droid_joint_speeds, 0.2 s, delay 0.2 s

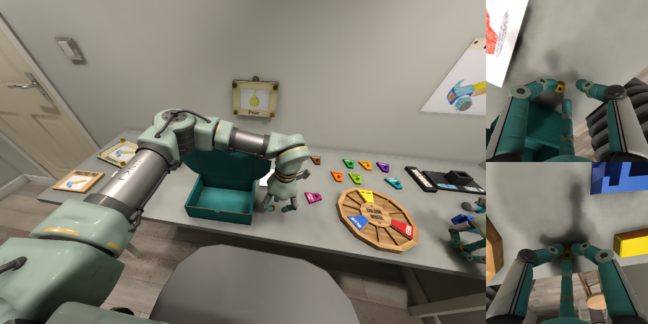R joints 104 81 -117 85 -114 92 -73, 399 -594 16, 0 0 -100, -67 -75 0, 14, tips 0 -15 146, 13 8 147, -13 7 146. L joints 92 7 -99 97 -119 97 -54, 437 -49 38, 0 0 -100, -42 -91 0, 34, tips 0 25 147, 22 -13 146, -22 -13 146. Torso joints 265. Base. Camera 108 11 527, 73 13 -67, 17 -98 0

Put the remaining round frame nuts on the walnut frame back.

[0.00, 0.00, 0.00, 0.00, 0.00, 0.00, 0.00, 1.00, 0.000, 0.000, 0.000, 0.001, -0.008, -0.005, 0.000, 0.000, 0.000, 0.01, 0.00, 0.00, 0.00, 0.01, 0.01, -0.01, 0.76, 0.000, 0.000, 0.000, 0.000, 0.000, 0.000, 0.000, 0.000, 0.000, 0.000, 0.000, 0.000, 0.00]
